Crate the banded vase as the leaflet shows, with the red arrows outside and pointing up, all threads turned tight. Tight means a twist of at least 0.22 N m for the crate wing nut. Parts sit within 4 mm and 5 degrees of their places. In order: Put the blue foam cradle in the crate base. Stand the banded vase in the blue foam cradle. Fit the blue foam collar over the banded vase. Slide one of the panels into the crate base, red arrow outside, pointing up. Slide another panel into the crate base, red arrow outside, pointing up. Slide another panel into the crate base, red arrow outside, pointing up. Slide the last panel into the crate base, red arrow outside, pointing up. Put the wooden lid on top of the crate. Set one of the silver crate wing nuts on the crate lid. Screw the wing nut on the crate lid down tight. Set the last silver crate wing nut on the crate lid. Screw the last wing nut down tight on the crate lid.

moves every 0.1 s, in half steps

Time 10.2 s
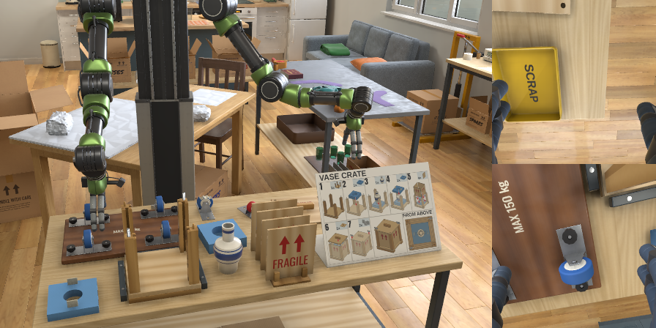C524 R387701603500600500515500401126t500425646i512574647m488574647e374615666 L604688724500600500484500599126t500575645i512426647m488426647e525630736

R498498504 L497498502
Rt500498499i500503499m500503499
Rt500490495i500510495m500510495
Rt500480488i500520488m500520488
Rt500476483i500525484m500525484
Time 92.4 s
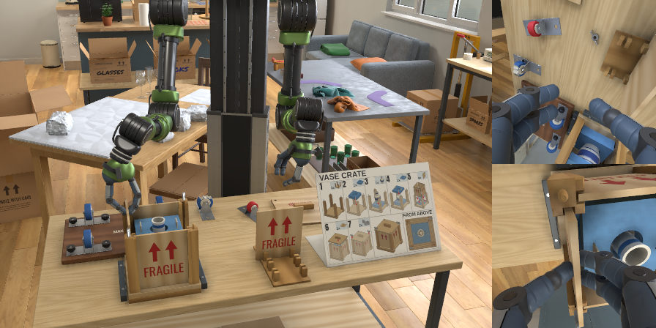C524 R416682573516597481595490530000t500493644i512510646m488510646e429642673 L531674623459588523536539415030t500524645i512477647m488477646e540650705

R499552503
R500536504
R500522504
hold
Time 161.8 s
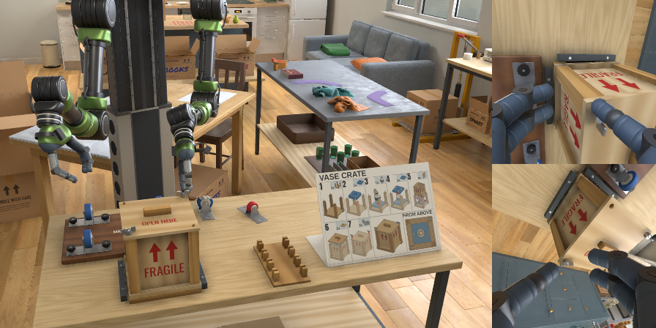C524 R388647565549587498549474583030t500476645i512523646m488523647e371643652 L455679611508594467523466409038t500526645i512471646m488471647e459647730

L486498457
L473498465t500505501
L458498480t500506501
L450498497500498500500t500506501
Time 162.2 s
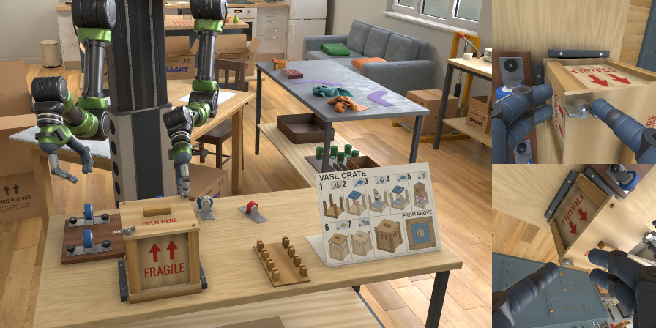C524 R388647565549587498549474583030t500476645i512523646m488523647e371643652 L454680605508594467523466409039t500527645i512471646m488471647e457646724

L446498515500482500500
L450498529500466500500t500502500
L463498540500452500500
L480498544500446500500t500498500
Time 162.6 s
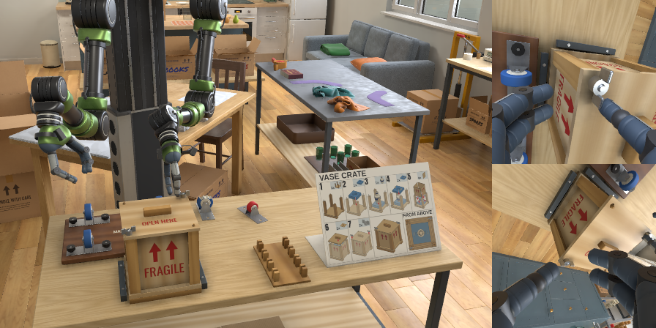C524 R388647565549587498549474583030t500476645i512523646m488523647e371643652 L445680607513594469536466413046t500535646i512471646m488471647e454645723

L498498540503444501500t500496500
L516496530506444503500
L530494515511444507500t500494499
L537492497514442512500
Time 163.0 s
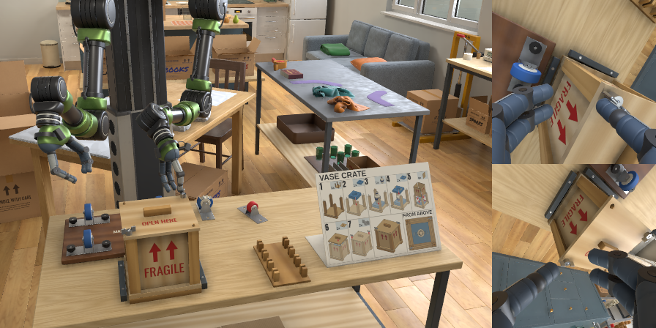C524 R387647565549587498549474583030t500476645i512523646m488523647e371643652 L445680612519595475558468425043t500532646i512471646m488471647e451644720

L537492476515442517500t500498499
L530490459516442519500
L515492447515444521500t500502500
L500492440512444521500
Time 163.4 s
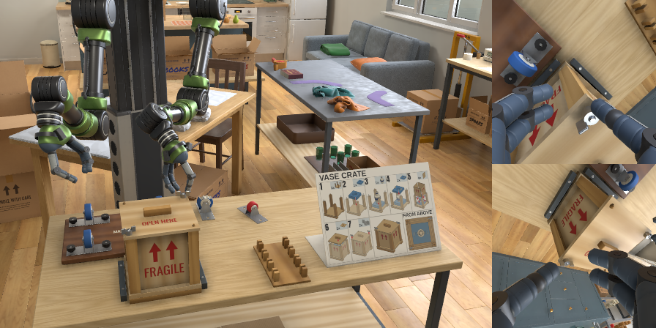C524 R388647565549587498549474583030t500476645i512523646m488523647e371643652 L451679607515598490584482448038t500526644i512471646m488471647e449637705

L480492442507444517500t500504501
L464494451503444510500t500505501
L451492464500444504500
L447494478498444501500
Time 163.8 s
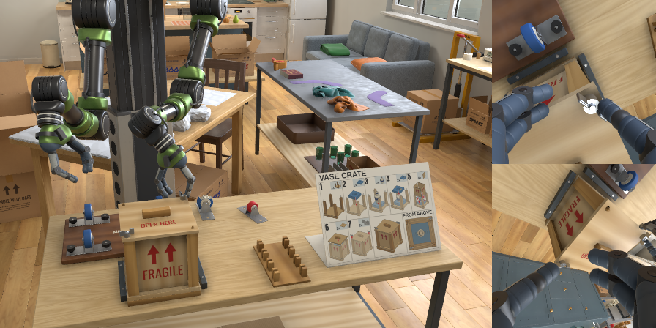C524 R388647565549587498549474583030t500476645i512523646m488523647e371643652 L448678600511599499597489476050t500536646i512471646m488466648e446624689

L449496493496444500500m500507499
L456498500496446500500t500491499m500508498
L466504506498460501500t500488500m500504499
L478506510t500485499m500500499
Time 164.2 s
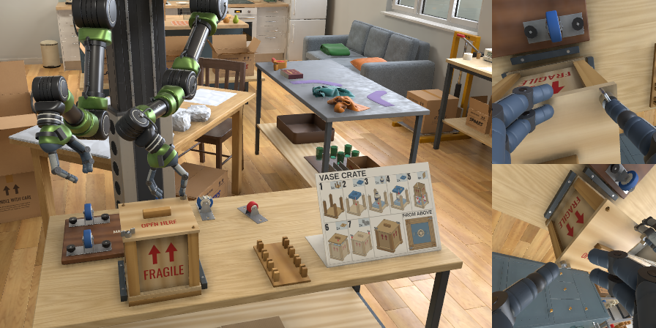C524 R388647565549587498549474583030t500476645i512523646m488523647e371643652 L442677599512599500599488503052t500541646i512471646m488472646e441614681

Lt500482498m500499500
Lt500478498
Lt500476497
Lt500474496
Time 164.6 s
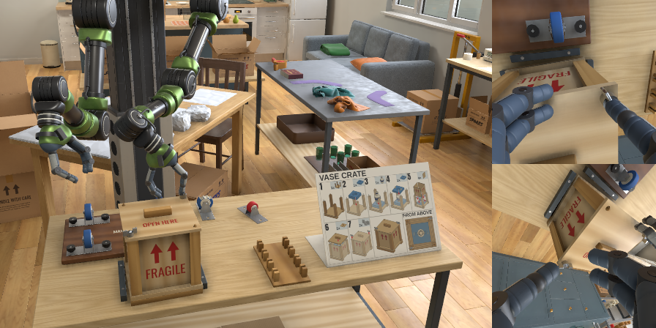C524 R388647565549587498549474583030t500476645i512523646m488523647e371644652 L442677599513599501599487509053t500541647i512471646m488472646e441614680

Lt500473495
Lt500472495
Lt500471494
Lt500469493
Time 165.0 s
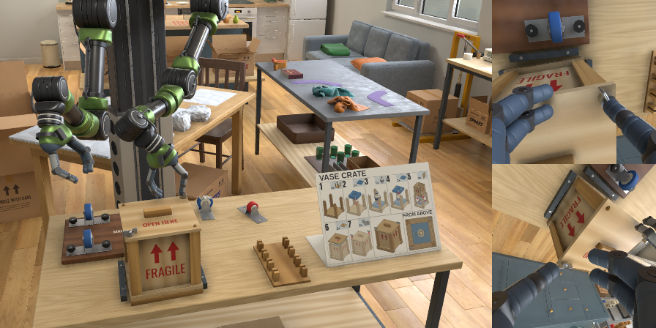C524 R388647565549587498549474583030t500476645i512523646m488523647e371643652 L442677599513599501599487510051t500539647i512471646m488472646e441614680

Lt500468492
Lt500467492
Lt500466491
L481502507500502507500t500488497i500505500m500505500
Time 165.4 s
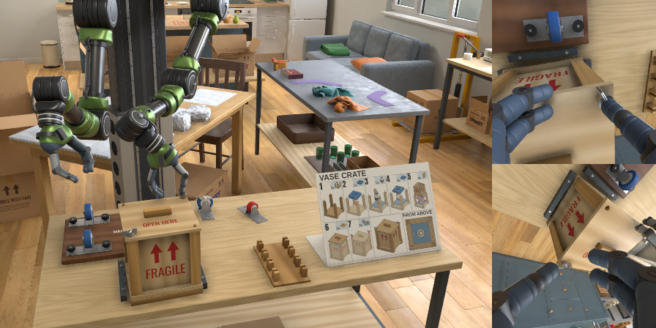C524 R389647565549587498549474583030t500476645i512523646m488523647e371644652 L443677599513599501599487510049t500537646i512471646m488472646e441614680

L481486507499502510500t500495499i500508501m500507501
L488474507501502513500t500489497i500505499m500505499
L510474506500500516500t500477495i500509497m500509497
L538484505498500517500t500478494i500510496m500510496
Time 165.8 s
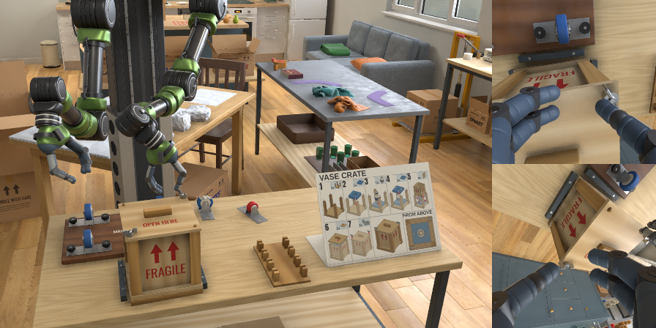C524 R387648565550587498550474583030t500476645i512523646m488523647e371644652 L441674599507600501599493509029t500526644i512479645m488480645e442616682

L558496503498500517500t500481495i500511497m500512497
L562508503498500517500t500505503i500496502m500496502
L547524500t500504504i500498503m500497503
L526530501500500507500t500504504
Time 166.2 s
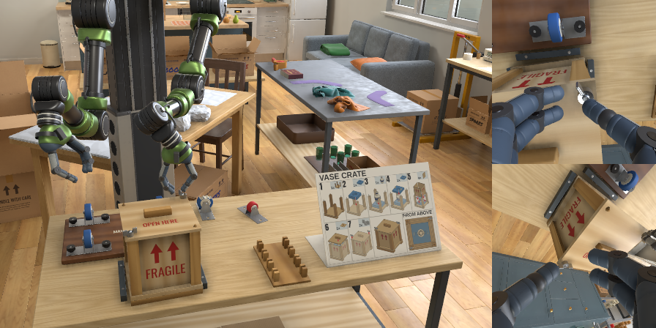C524 R388647565549587498549474583030t500476645i512523646m488523647e371643652 L450675600499600500600501509017t500515642i512481646m488482646e448619683

L512530500t500504503i500498501m500498501
Lt500498501i500507498m500507498
L503520498t500491497i500514495m500514495
Li500513496
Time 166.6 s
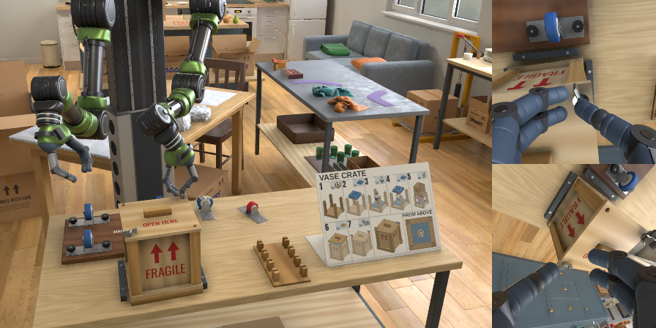C524 R387647566550587498549474583030t500476645i512523646m488523647e371643652 L451677600499600500600501510001t500507640i512489644m488489643e449619683

Lt500511506i500496502m500496502
Lt500517508i500490504m500490504
Lt500522510i500488504
L498512501500512500500t500524509i500495501
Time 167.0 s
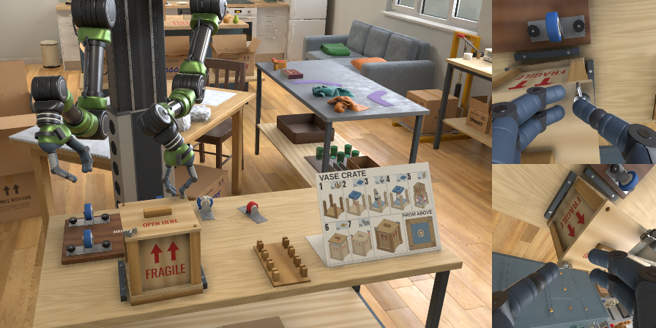C524 R387647565550587497549474583030t500476645i512523646m488523647e371643652 L450676600498600500600502509009t500508641i512482647m488483646e449619683

L503516501500528500500t500525508i500499500
L505518501500540500500t500525508
L504502500500496500500t500526507
Lt500528507
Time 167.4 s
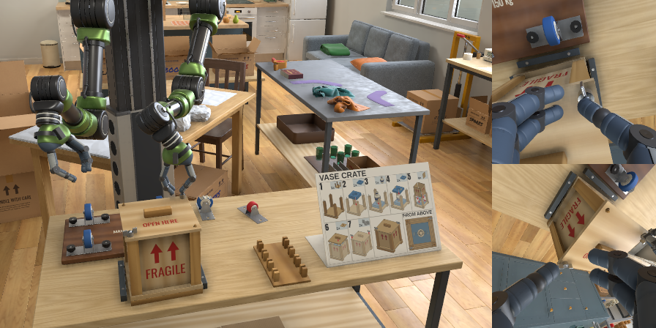C524 R387647566550587497549474583030t500476645i512523646m488523647e371643652 L449676600498600500600502497013t500512643i512481647m488482646e449621685

Lt500528506
Lt500524504
hold
hold
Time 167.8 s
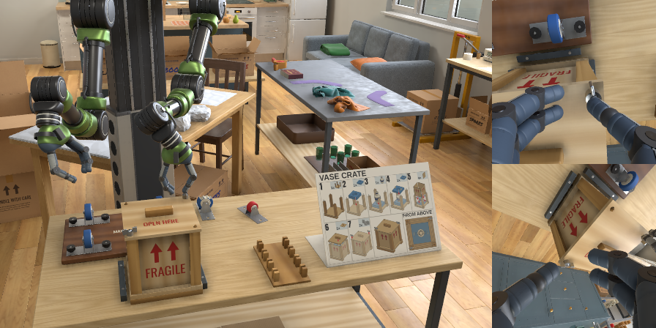C524 R387647565550587498549474583030t500476645i512523646m488523647e371643652 L449675600498600500600502506023t500522646i512481647m488482646e449620683

L510502501t500518503
L510496501t500517503
L511490498t500515502
L504484500t500498499
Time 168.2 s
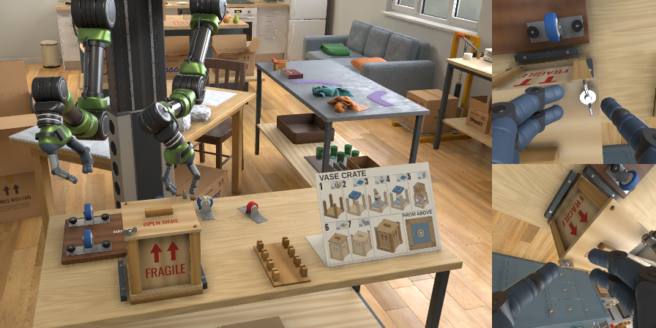C524 R388647565549587498549474583030t500476645i512523646m488523647e372644652 L451675599498600500600502507038t500537649i512481647m488482646e449620684

L498482504t500485497
Lt500483497
Lt500487497
hold
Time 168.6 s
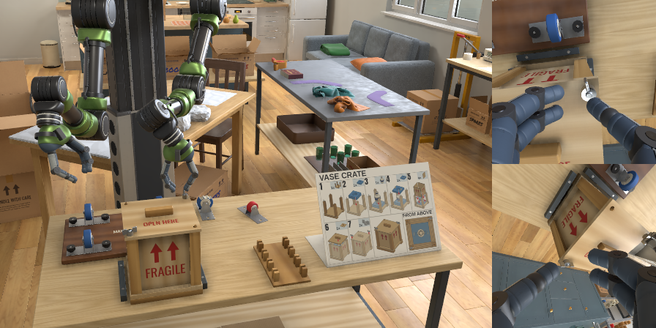C524 R388647565550587498549474583030t500476645i512523646m488523647e371644652 L450673600498600500600502506022t500521646i512481647m488482646e449620684

hold
Lt500499500
hold
L502498503500502500500
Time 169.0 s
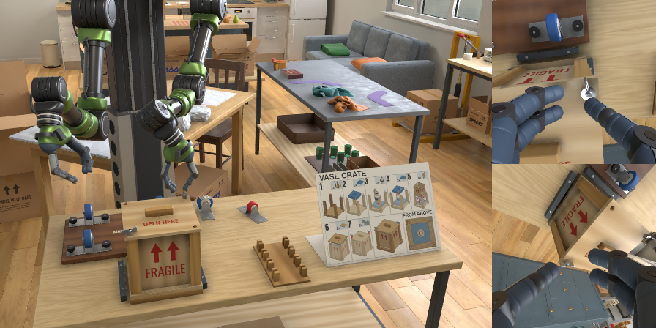C524 R388647565549587498549474583030t500476645i512523646m488523647e371643652 L451673599498600500600502506020t500519645i512481647m488482646e449620684

L508498502500510500500
L517500502499522498500
L523506500499536498500
L523512500498546497500
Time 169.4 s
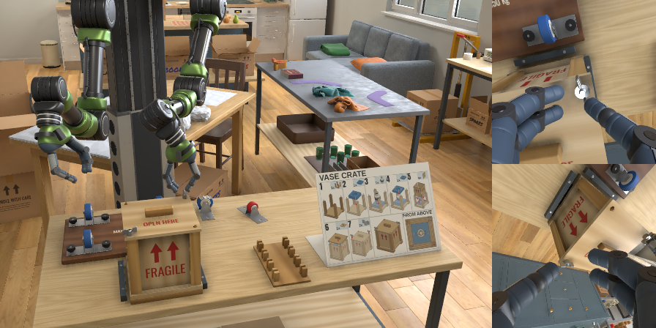C524 R388647565549587498549474583030t500476645i512523646m488523647e371644652 L453673599499600500600501493020t500519646i512481647m488482646e450622685

L517522502498540497500
L510528501499528498500
L504524502
hold
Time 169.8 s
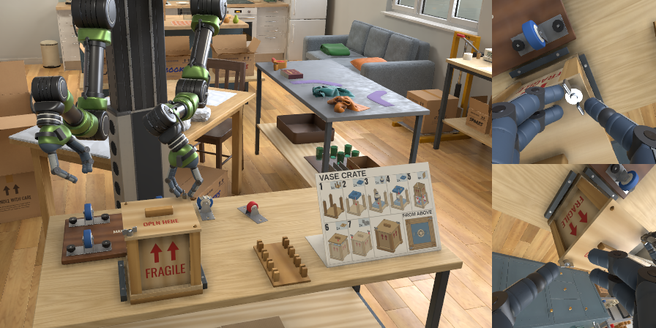C524 R388647565549587498549474583030t500476645i512523646m488523647e371643652 L454677599500600500598500478020t500519646i512481647m488482646e451625688

hold
hold
hold
hold
L500498504500508500500
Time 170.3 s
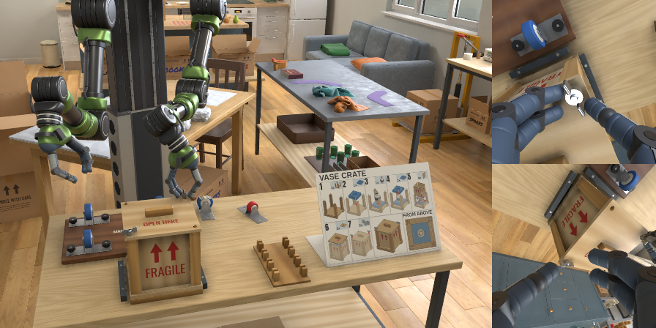C524 R388647565549587498549474583030t500476645i512523646m488523647e371643652 L454678599500600500597500478020t500519646i512481647m488482646e451625688

L500498504499522498500
L498498504499538498500
L499498505500546500500
L499498505498550501500
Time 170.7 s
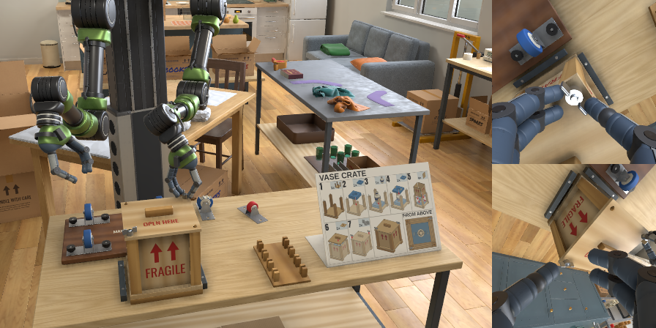C524 R388647565549587498549474583030t500476645i512523646m488523647e371643652 L454678599500600500593500462021t500520646i512481647m488482646e452627691

L500498504498550501500
L500498504498550501500i500501500
L499498505500550500500
L499498505500550500500
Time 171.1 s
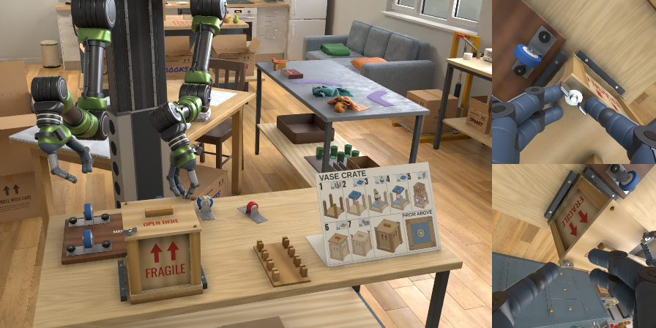C524 R388647565549587498549474583030t500476645i512523646m488523647e371643652 L454678599500600500576500435021t500520646i512481647m488482646e453631695

L499498505499550498500
L499498505497550499500i500502500
L499498505497550499500t500499499
L500498504498550501500
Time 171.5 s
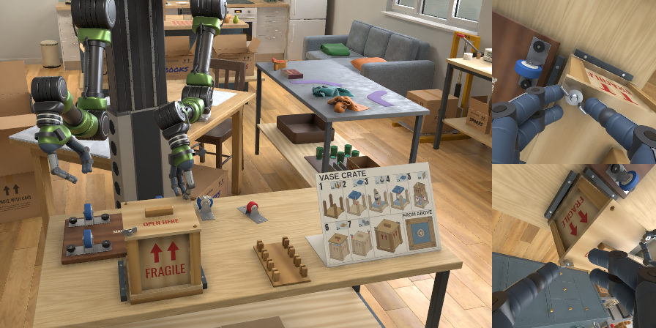C524 R388647565549587498549474583030t500476645i512523646m488523647e371643652 L453678599500600500558500419021t500520646i512481647m488482646e455634699

L500498504500548500500
L500498504500548500500
L501500506500550500500t500499500i500502499
L501500506498550501500
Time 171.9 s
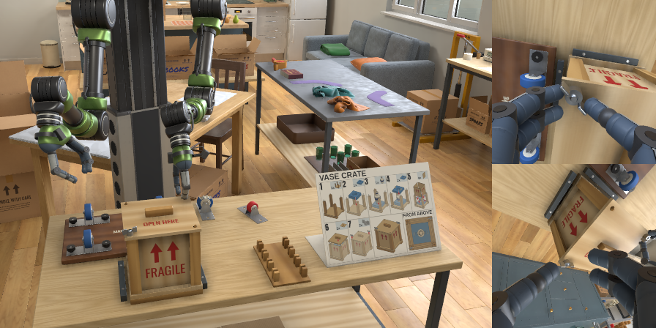C524 R388647565549587498549474583030t500476645i512523646m488523647e371643652 L453678600500600500531500405020t500519645i512482647m488482646e456635702

L501498506498548501500
L500498504498538501500t500499500
L500498504500524500500
L502498503500512500500t500499500
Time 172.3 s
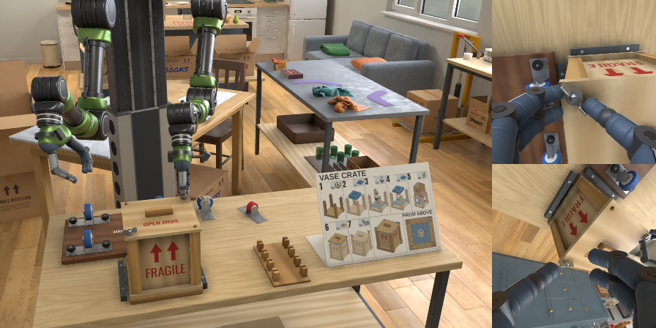C524 R388647565549587498549474583030t500476645i512523646m488523647e371643652 L453678600500600500511500401020t500519645i512482647m488482646e458636703

hold
hold
hold
Lt500504500i500498499m500496500
Lt500513500i500489499m500489500
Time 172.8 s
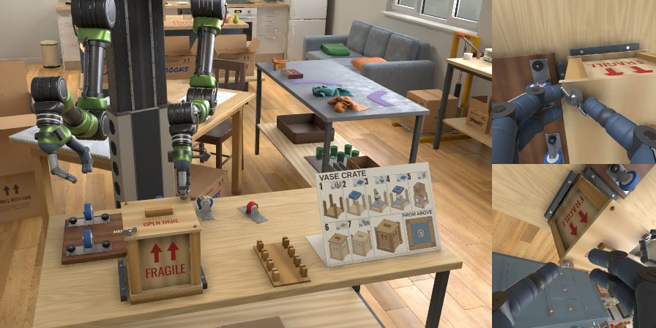C524 R388647565549587498549474583030t500476645i512523646m488523647e371643652 L453678600500600500510500401020t500519645i512482647m488482647e458637703

Li500487499
Lt500508500i500489500
Li500496501
hold
hold
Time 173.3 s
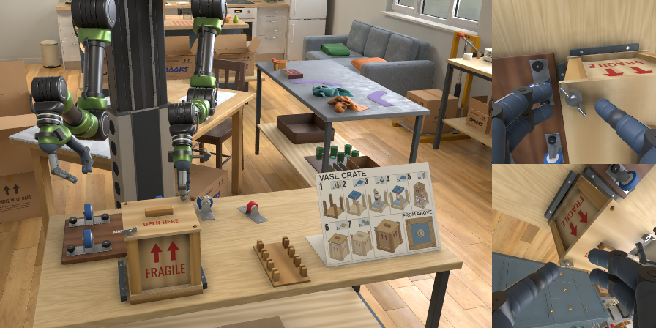C524 R388647565549587498549474583030t500476645i512523646m488523647e371643652 L454678600500600500510500401042t500530645i512470647m488471647e458637703

Li500501500
L499496503
L500486504
L499474503
L498472504497492499500
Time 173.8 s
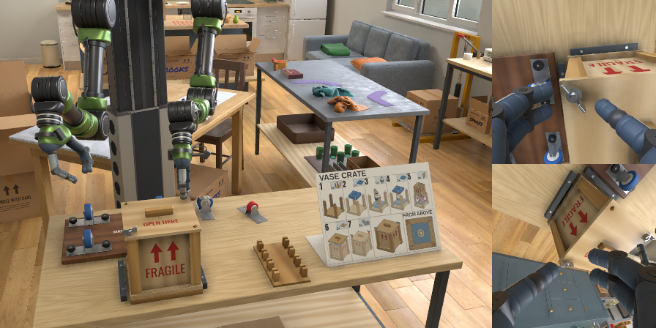C524 R388647565549587498549474583030t500476645i512523646m488523647e371643652 L453675600500600499510499401042t500530645i512471647m488471647e458636703

L495476503497480499500
L492486502496460498500
L487494501495440496500
L482500501492418495500
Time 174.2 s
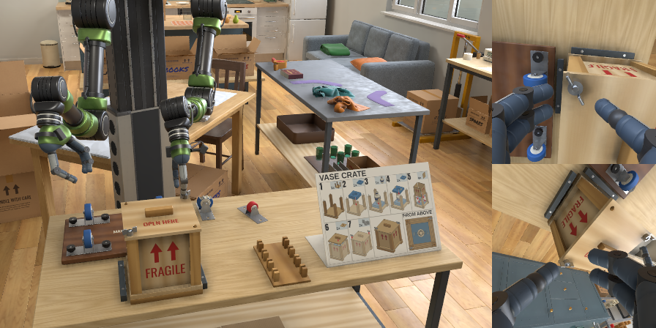C524 R388647565549587498549474583030t500476645i512523646m488523647e371643652 L452674600501600498533498406042t500530645i512471647m488471647e456636702

L478502499491406493500
L480500498490404494500
L480500498490410494500
L486500499492426495500
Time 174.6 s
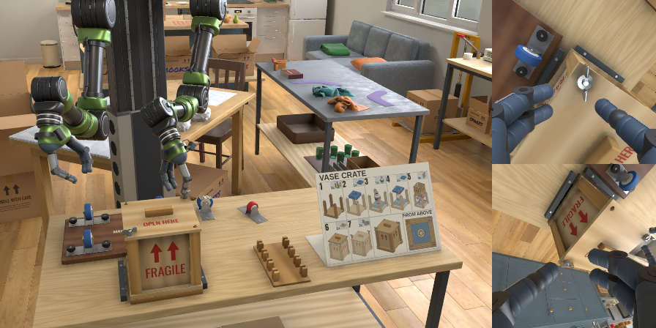C524 R388647565549587498549474583030t500476645i512523646m488523647e371643652 L449674599506600495575492434042t500530645i512471647m488471647e451633698

L488500500495446496500
L494498501496468498500
hold
R500498504
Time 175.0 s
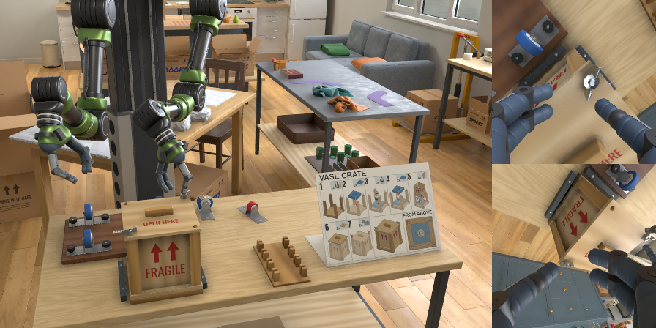C524 R388647565549587498549474583030t500476645i512523646m488523647e371643652 L448674599509599495586490450042t500530645i512471647m488471647e448630695

L500498504500498500500
hold
hold
L499502503
L501506502
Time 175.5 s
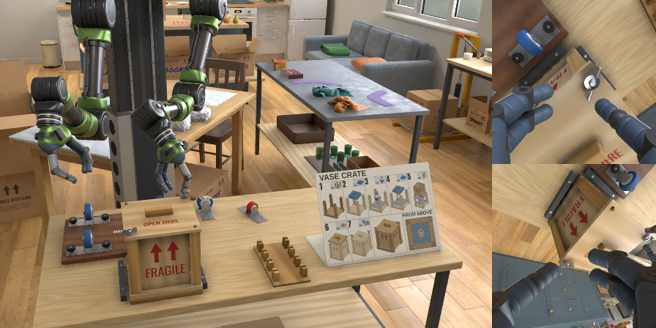C524 R388647565549587498549474583030t500476645i512523646m488523647e371644652 L448674599509599495586490450042t500530645i512471647m488471647e448630695

L501510502
L500512504
L500514504
L500514504
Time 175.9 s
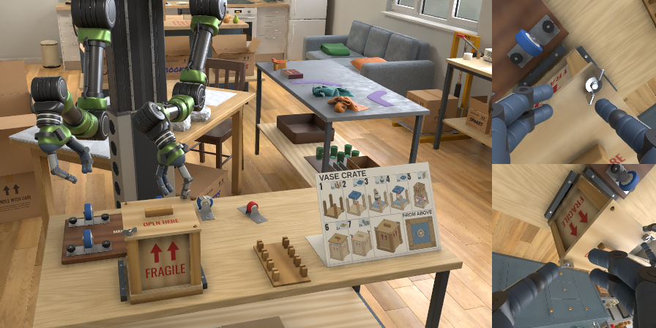C524 R388647565549587498549474583030t500476645i512523646m488523647e371644652 L448677599509599495586490450042t500530645i512471647m488471647e448630695

L499512503
L496506505
L490502506
L488500507
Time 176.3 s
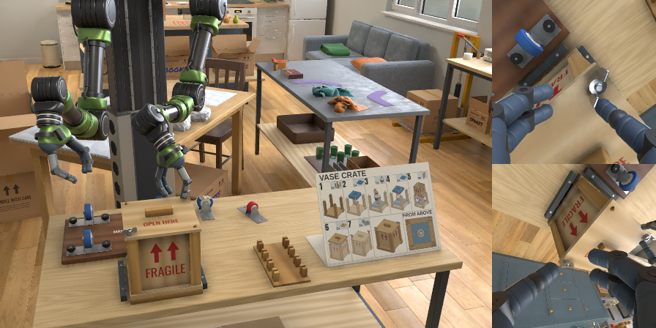C524 R388647565549587498549474583030t500476645i512523646m488523647e371644652 L447678599509599495586490450043t500531645i512471647m488471647e448630695

L487498510
L487498510
L488498512t500498500
L488498512t500497500
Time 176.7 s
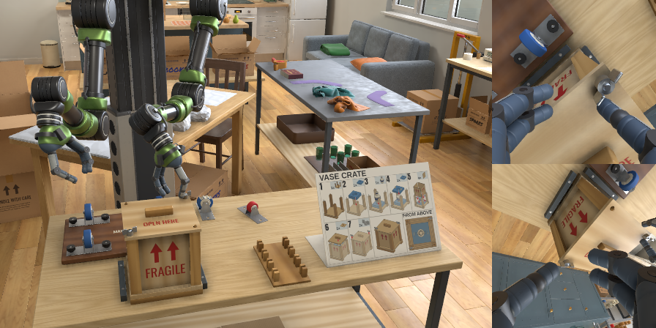C524 R388647565549587498549474583030t500476645i512523646m488523647e371644652 L445678600509599495586490450044t500533646i512471647m488471647e447630696

L489498513
L490498515t500496499
L492498514t500495499
hold
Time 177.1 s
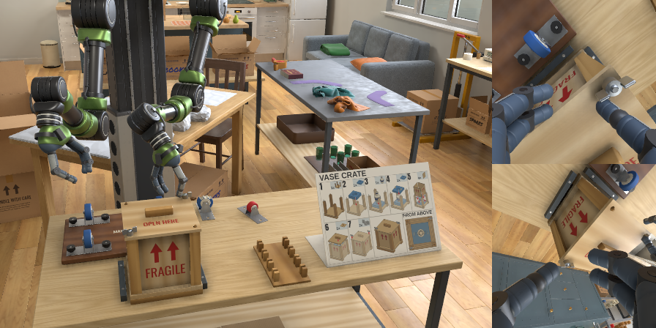C524 R388647565549587498549474583030t500476645i512523646m488523647e371644652 L443678602509599495586490450043t500531646i512471647m488471647e446631697

hold
hold
hold
hold
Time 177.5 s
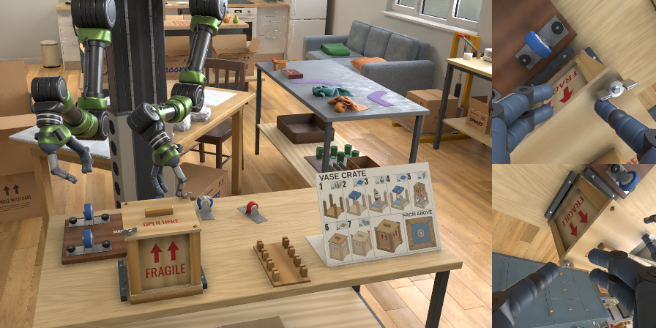C524 R388647565549587498549474583030t500476645i512523646m488523647e371644652 L443678602509599495586490450042t500530645i512471647m488471647e446631697

hold
hold
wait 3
L500496504500498500500t500497500i500501500m500501500
L500486504501490502500t500490500i500509500m500509500
